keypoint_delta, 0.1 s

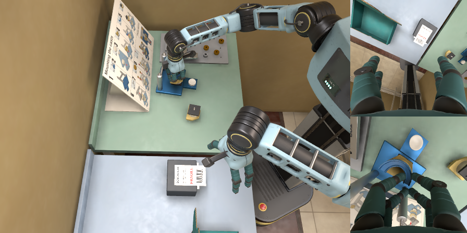R 18 1051 754, 0 100 1, 43 1 -90, 8, tips 19 -13 131, 19 12 131, -19 6 130, -19 -6 130. L 158 754 260, 0 100 0, -43 0 90, 112, tips 19 66 131, 19 -66 131, -19 -66 131, -19 66 131. Camera 1139, 2 88 47, 100 -2 0

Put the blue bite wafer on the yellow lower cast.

R500507500503499492496499507t500506498i500490496m500493497r500508496 L500500500500500500500500500
